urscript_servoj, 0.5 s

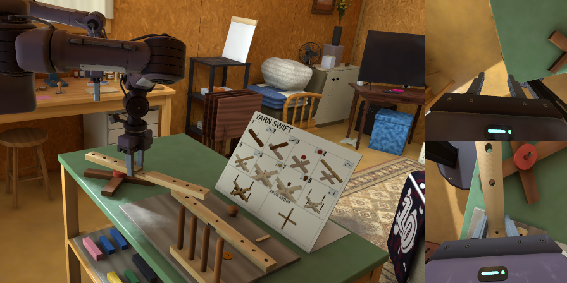R joints 91 31 -112 110 -69 -7 49, 398 -100 106, 1 0 -100, 88 48 0, 35. L joints 111 70 -117 102 -81 5 103, 448 387 205, 0 0 -100, -30 -95 0, 52. Torso joints 838. Base. Camera -63 -1128 647, 55 76 -36, 83 -56 9
servoj([1.5807, 0.5356, -1.9570, 1.9191, -1.2061, -0.1289, 0.8638]) # right
rq_move(173) # right
servoj([1.9357, 1.2257, -2.0451, 1.7733, -1.4170, 0.0911, 1.7917]) # left
rq_move(134) # left
set_torso([0.838])
set_base([0.000, 0.000, 0.0000])

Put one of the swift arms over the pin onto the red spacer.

servoj([1.5508, 0.1627, -1.8857, 1.7151, -1.2581, -0.0717, 0.8086]) # right
rq_move(253) # right
servoj([1.9350, 1.2258, -2.0452, 1.7747, -1.4159, 0.0907, 1.7929]) # left
set_base([0.000, 0.000, 0.0006])
